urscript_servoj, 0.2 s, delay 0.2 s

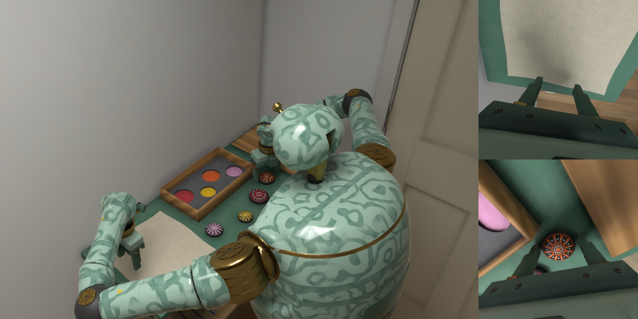R joints 102 53 -115 99 -116 78 -140, 497 -305 816, 1 0 -100, -27 -96 0, 74. L joints 71 52 -66 104 111 -115 1, 491 276 858, 0 0 -100, -100 -9 0, 60. Torso joints 271. Base. Camera -347 676 1944, 55 -55 -63, -70 -72 1
servoj([1.7731, 0.9298, -2.0034, 1.7311, -2.0164, 1.3599, -2.4417]) # right
rq_move(83) # right
servoj([1.2346, 0.9077, -1.1529, 1.8197, 1.9349, -2.0091, 0.0240]) # left
rq_move(116) # left
set_torso([0.271])
set_base([0.000, 0.000, 0.0000])

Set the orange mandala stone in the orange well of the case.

servoj([1.7734, 0.9298, -2.0036, 1.7306, -2.0156, 1.3611, -2.4429]) # right
rq_move(135) # right
